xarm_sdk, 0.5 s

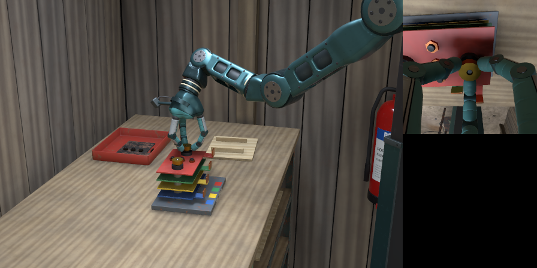R 328 -477 984, 0 0 -100, -96 -27 0, 24, tips 0 -21 151, 17 10 151, -18 10 151. Base. Camera 1003 844 1555, -45 -82 -34, -88 48 0
arm.set_servo_cartesian([327.5, -476.5, 983.8, -179.9, -0.2, -74.2])
arm.set_gripper_position(140)
arm.move_thumb(0.0, -20.8, 150.6)
arm.move_index(17.3, 10.0, 151.0)
arm.move_middle(-17.9, 10.3, 151.2)
base.move(0.0, 0.0, 0.0)

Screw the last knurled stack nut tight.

arm.set_servo_cartesian([327.4, -476.4, 983.8, -179.8, 0.1, -135.5])
arm.set_gripper_position(50)
arm.move_thumb(0.0, -14.6, 148.3)
arm.move_index(8.1, 4.9, 147.1)
arm.move_middle(-8.6, 5.2, 147.2)
base.move(-0.3, 0.0, 0.0)
